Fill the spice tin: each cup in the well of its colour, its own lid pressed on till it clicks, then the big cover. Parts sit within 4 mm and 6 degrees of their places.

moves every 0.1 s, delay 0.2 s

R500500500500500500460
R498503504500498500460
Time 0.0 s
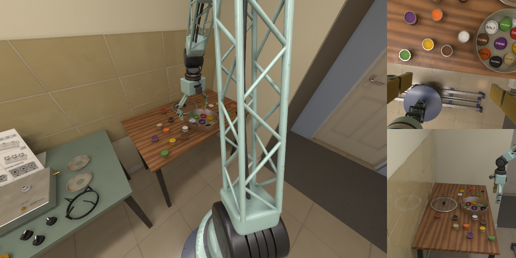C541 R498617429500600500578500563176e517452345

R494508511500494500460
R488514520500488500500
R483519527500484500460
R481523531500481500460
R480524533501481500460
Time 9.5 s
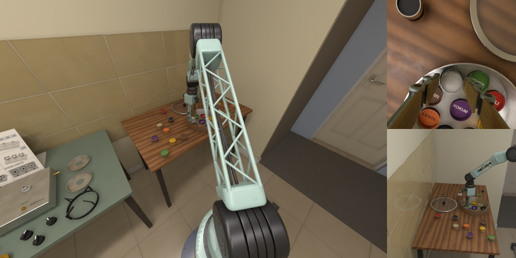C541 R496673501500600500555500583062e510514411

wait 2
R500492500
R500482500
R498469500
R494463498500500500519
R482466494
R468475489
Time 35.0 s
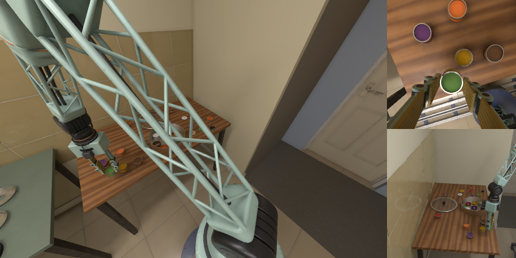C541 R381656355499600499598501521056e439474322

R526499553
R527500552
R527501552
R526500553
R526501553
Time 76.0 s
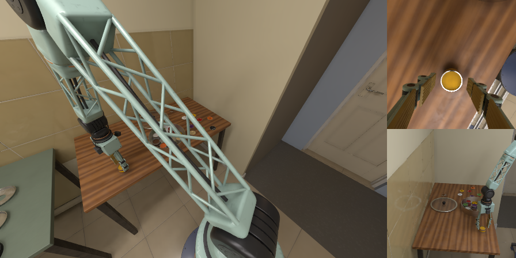C541 R384672369500600500584500446080e433486337

hold
R500499500500500500460
R500500500500500500460
R500500500500500500460
hold
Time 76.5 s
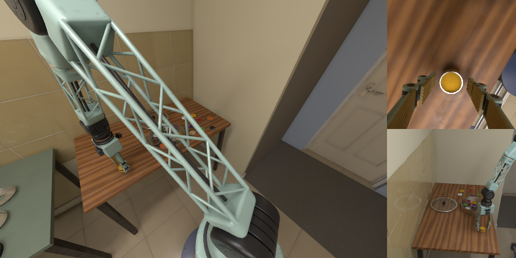C541 R384674369500600500584500446080e433487337

R500500500500500500468
hold
hold
hold
hold
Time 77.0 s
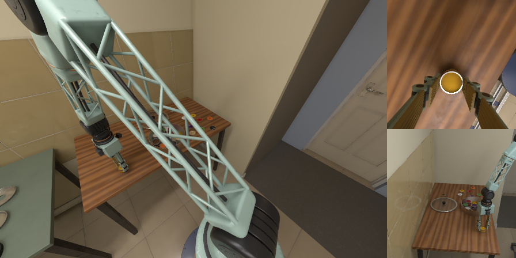C541 R384674369500600500584500446056e433487337

hold
R499499500
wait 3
R500491501
R502481502
R509468508
R516464516
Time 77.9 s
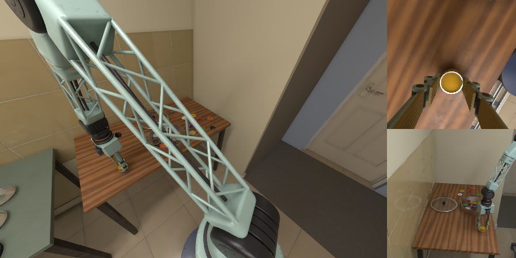C541 R384670369500600500584500446056e435484336

R526466526
R533475533
R538485538
R540491540
R541496540
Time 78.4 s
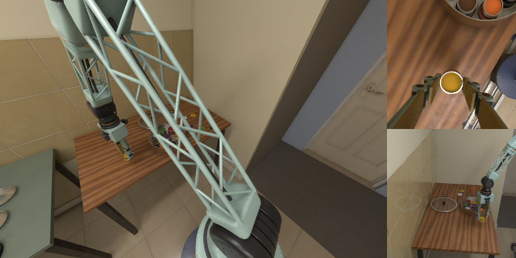C541 R398655383499600499584501446056e451474340

R541499540
R541500540
R541500541
R540500540
R540500540
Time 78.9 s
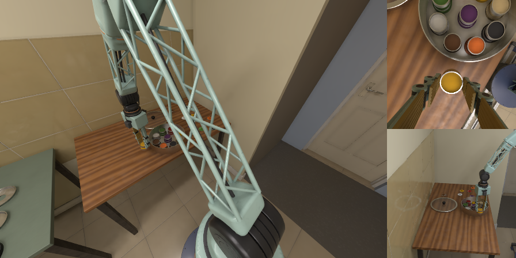C541 R419654404499600499584500446056e465473353

R541501540
R541501540
R540501541
R540500541
R540500540
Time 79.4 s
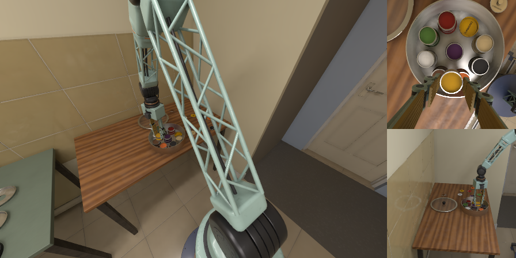C541 R440654426499600499584500446056e478475365

R541500540
R539501539
R536501536
R527501528
R518500519
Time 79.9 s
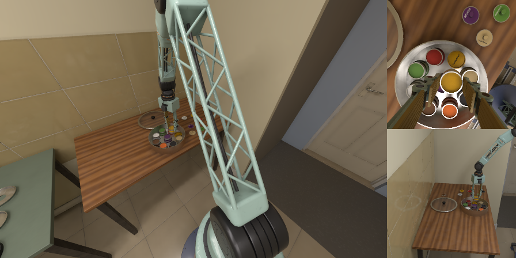C541 R461654446499600499584500446056e491479377

R509500509
hold
R500500500
hold
R499501500
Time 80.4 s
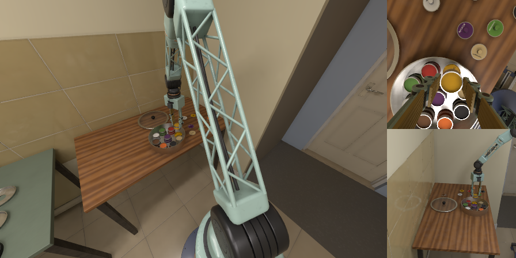C541 R466654451500600500584500446056e493480379

R499510500
R500520500
R500531500
R500535500
R500529500
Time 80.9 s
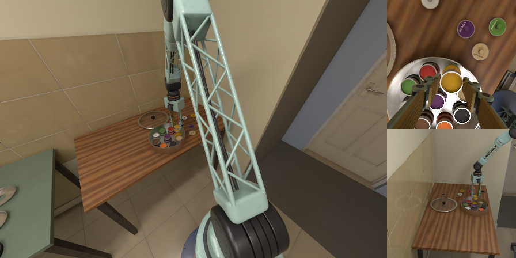C541 R466662451500600499584499446056e491485383

R500519500
R500511499
R500510500
R500506500
hold
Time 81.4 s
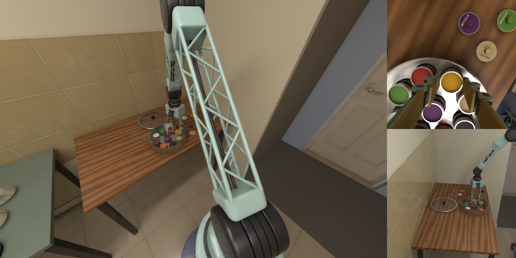C541 R466673451500600500584500446056e489491388

hold
R500500500500499500510
R500500500500499500506
hold
hold
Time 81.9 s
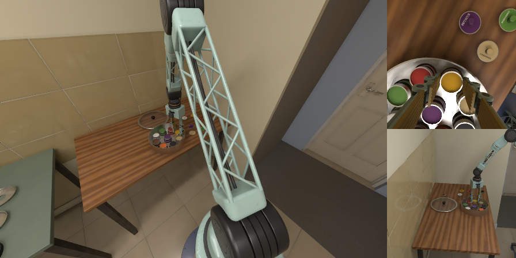C541 R466673451500600500585500447056e489491388

hold
hold
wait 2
R500492500
R500482500
R501469501
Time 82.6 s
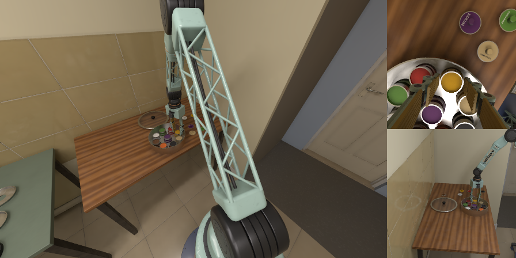C541 R466672451500600500585500447062e490491388

R503464504500498500500
R511467513499497500500
R520474523499496500482
R529486534499496500500
R534494539499496500500
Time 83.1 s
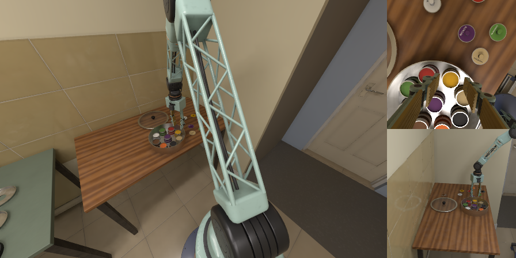C541 R469657455500600501586500450062e494483382

R536500542500496500500
R536502542500495500500
R536501541501495499500
R536503541501496499500
R536504541502496499500
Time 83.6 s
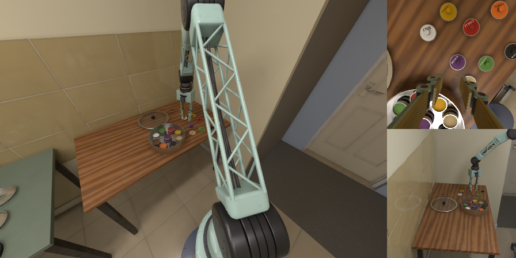C541 R488654478499600498591500458044e507491393

R536506541502495499500
R535511540502495499500
R534516539502495499500
R528525533502496500500
R522530526502496500500
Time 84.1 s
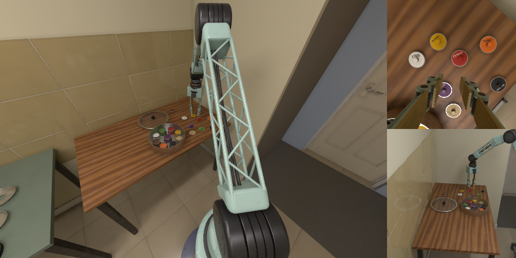C541 R506658499500600498594500466044e518504405

R514529516502497499500
R507523507
R501513501
hold
hold
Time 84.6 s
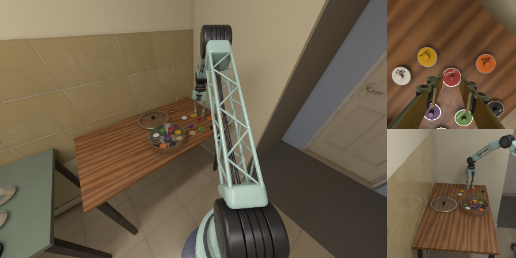C541 R513670506500600499595500470044e521516413

R500499500501499500500
hold
hold
R500510499
R500520498
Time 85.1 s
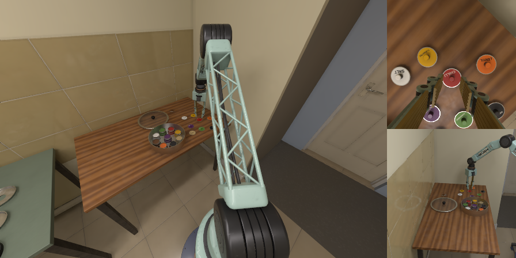C541 R513670506500600500596500471044e521515412

R500523499
R500518499
R500510500
hold
hold
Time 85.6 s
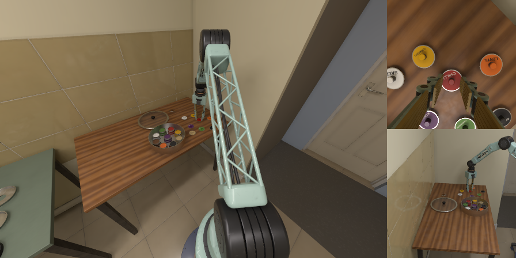C541 R513679506500600500596500471044e521520415

R500500500500500500460
R500500500500500500460
R500500500500500500460
R500500500500500500463
hold
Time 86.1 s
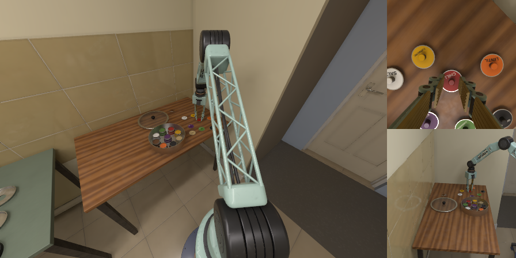C541 R513679506500600500596500471024e521520415

hold
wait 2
R500492500
R498482499
R492469494
R483465488
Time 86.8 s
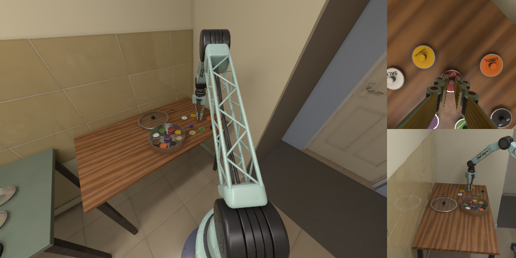C541 R513675506500600500596500471015e521517414

R472467480
R464474474
R458484470
R456489469
R454495468
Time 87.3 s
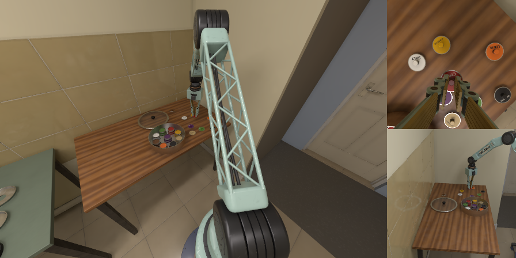C541 R498661495500600501596500471015e512502403

R454498468
R455499469
R455500468
R455500468
R455500469
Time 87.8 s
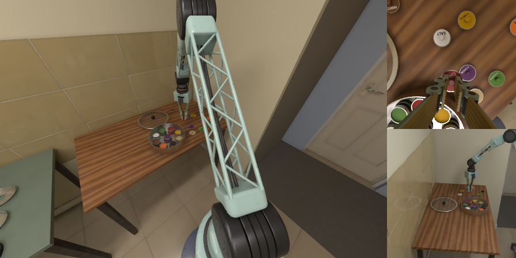C541 R476659480501600501596500471015e500496396

R457499469
R460500472
R470501478
R480500486
R490500493
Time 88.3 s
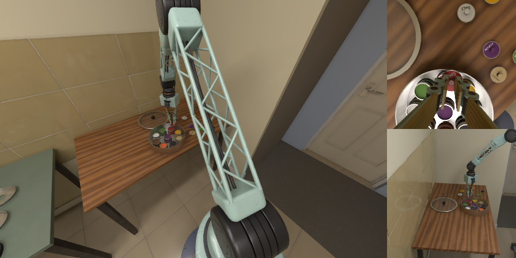C541 R453659463501600501596499471015e485491386

hold
hold
hold
R500509500
R500517500
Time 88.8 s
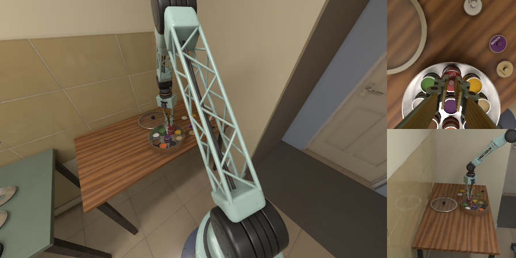C541 R450659461500600500596500471015e484491385

R500522500
R501519500
R500514500
R500510500
R500507500
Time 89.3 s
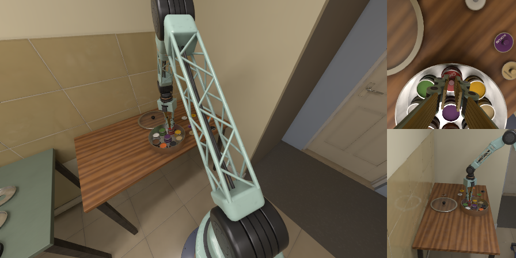C541 R450668461500600499596500471015e482496389

R500507500
R500507500
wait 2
R500503500500500500517
R500501500
R500500500
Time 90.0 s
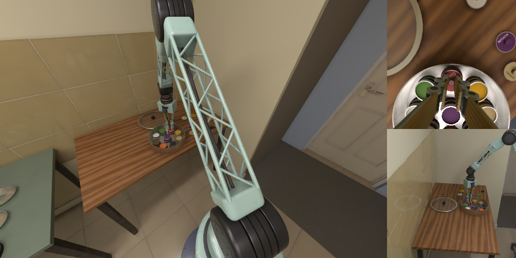C541 R450669461500600500596500471015e482497390

hold
hold
hold
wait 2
R500491501
R502482503
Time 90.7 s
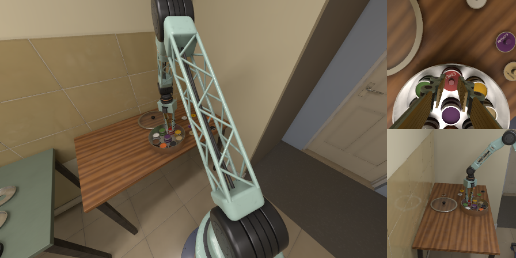C541 R450669461500600500596500471032e482496390

R509476512
R518478523500500500512
R527484534
R532489541
R535495546
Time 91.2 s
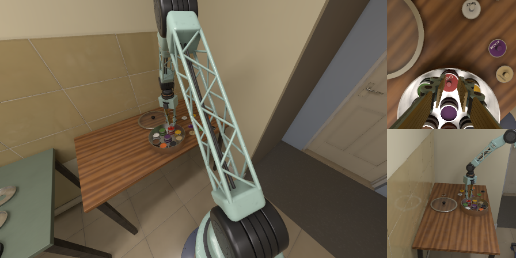C541 R455660468500600500596500471040e488494390

R536497547
R536499546
R535501547
R536502546
R536504546
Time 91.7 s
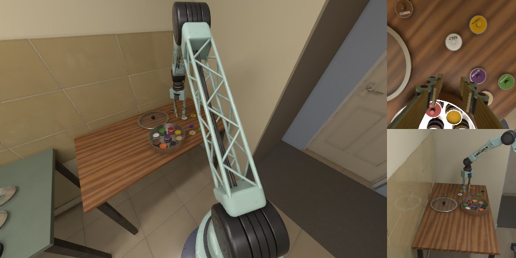C541 R472657489499600499596500471044e498502399

R536507546
R534511546
R531519542
R527524535
R518526523
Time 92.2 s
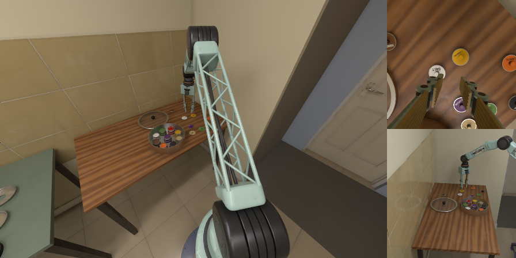C541 R492660516499600498596500471044e510523416

R508522511
R501513504
R500506501
hold
hold
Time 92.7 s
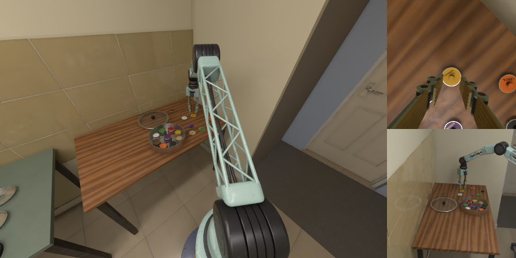C541 R498670524499600499596500471044e513532420

R499510500
R499519500
R499523500
R500517500
R500509500
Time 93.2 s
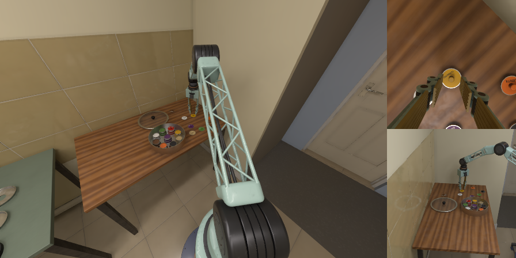C541 R498676524500600500596500471044e512535421

hold
hold
R500500500500500500490
R500500500500500500460
R500500500500500500460
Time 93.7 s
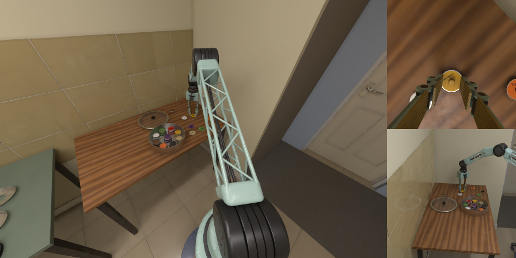C541 R498679524500600500596500471044e512536422

R500500500500500500461
hold
hold
hold
hold
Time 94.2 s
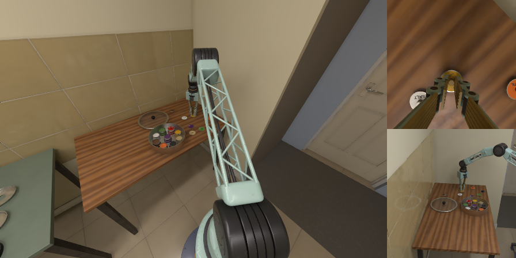C541 R498679524500600500596500471015e512536422

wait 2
R500491500
R499481498
R495468490
R491464480
R485466467
R481474457
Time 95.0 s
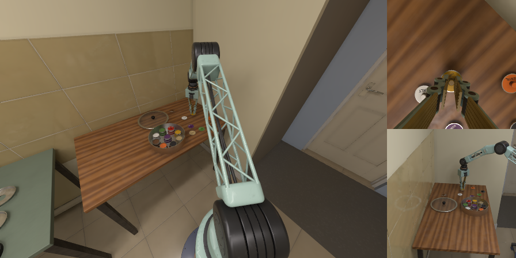C541 R496668520500600501596501471015e512525417

R479484451
R478489449
R477494449
R477498449
R477499449
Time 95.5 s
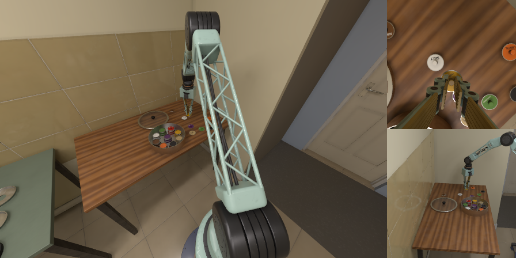C541 R485659495500600502596501471015e505502402

R477500448
R477500448
R477500449
R478500451
R480500454
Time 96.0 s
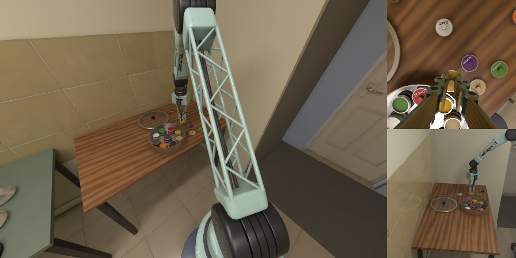C541 R473659468500600502596501471015e497489388

R484500465
R489500476
R495500489
hold
hold
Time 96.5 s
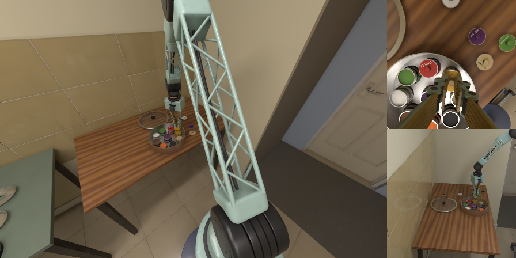C541 R466659451500600501596500471015e492483381

hold
R500509500
R500518500
R499522500
R500519500
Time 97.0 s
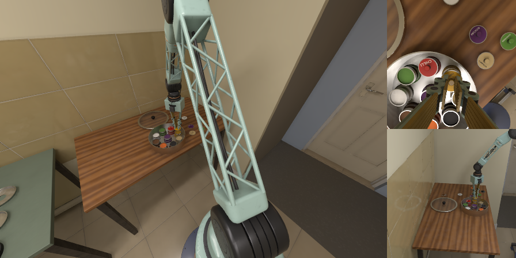C541 R466663451500600500596500471015e492485383

R500514500
R500510500
R500508500
R500508500
hold
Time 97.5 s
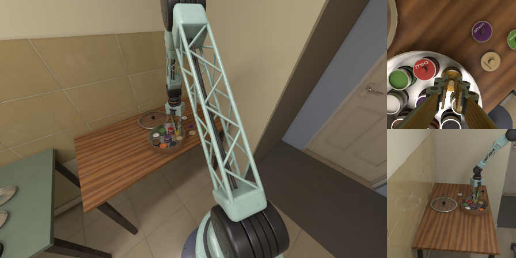C541 R466669452500600500596500471015e490489387

hold
hold
R500503500500500500517
R500501500
R500500500
hold
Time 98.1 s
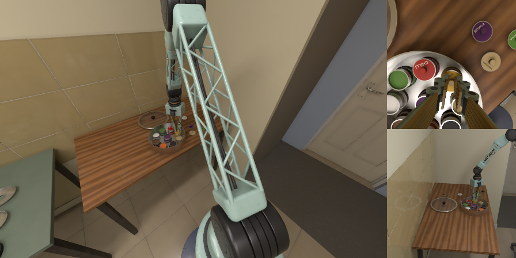C541 R466669451500600500596500471015e490489387

hold
hold
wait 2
R500491500
R501481501
R506473506
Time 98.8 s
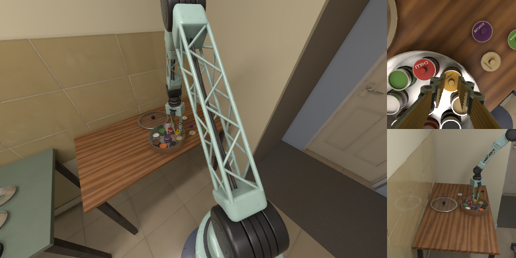C541 R466669451500600500596500471032e491489386

R513473515500500500512
R524482527
R534493537
R539504542
R539509542
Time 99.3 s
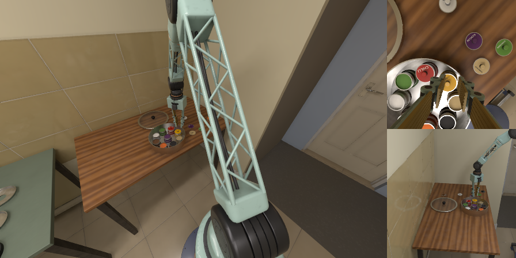C541 R473657460500600500596500471032e499486386

R536517539
R530526533
R520527522
R509523511
R503513503
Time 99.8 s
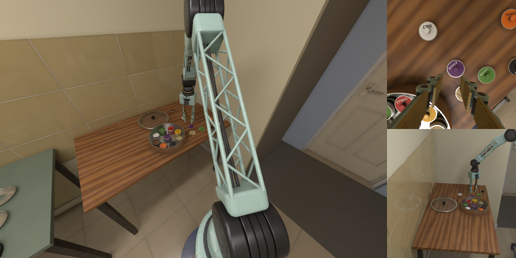C541 R490664478499600498596500471044e507496397

R501506500
hold
hold
hold
hold
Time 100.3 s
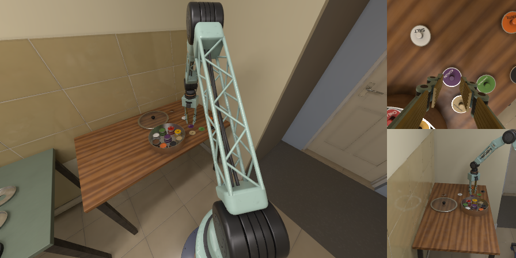C541 R492670480500600500596500471044e508500401

R500509500
R500519500
R500523500
R500517500
R500508500
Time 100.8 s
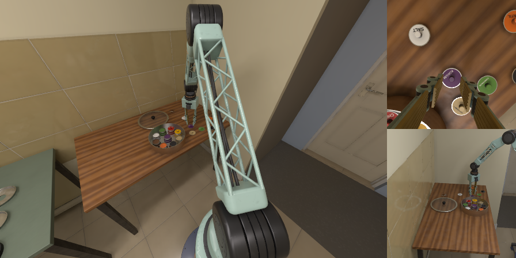C541 R492674480500600500596500471044e508502402

R500504500
hold
R500500500500500500490
R500500500500500500460
R500500500500500500460
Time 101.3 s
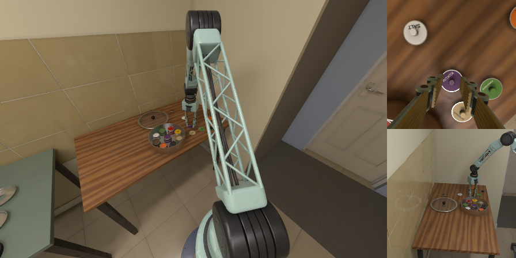C541 R492679480500600500596500471044e507505404

R500500500500500500461
hold
hold
hold
hold
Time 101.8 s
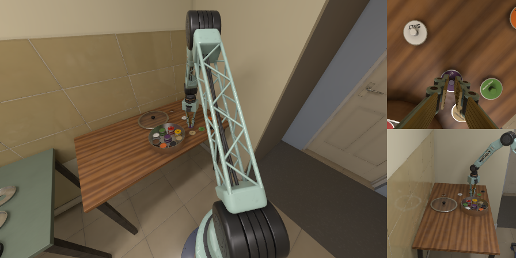C541 R492679480500600500596500471015e507505404

R500492500
R499482499
R494469494
R487462489
R477464479
R469472471
R463484466
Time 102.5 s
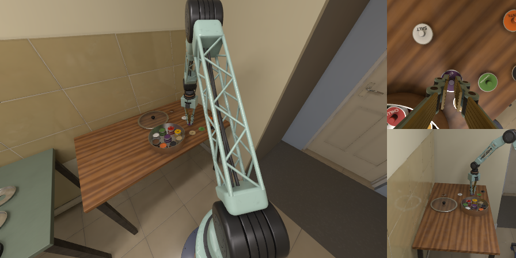C541 R489665477500600501596501471015e505494395

R460491464
R459498464
R460500463
R460500462
R460500463
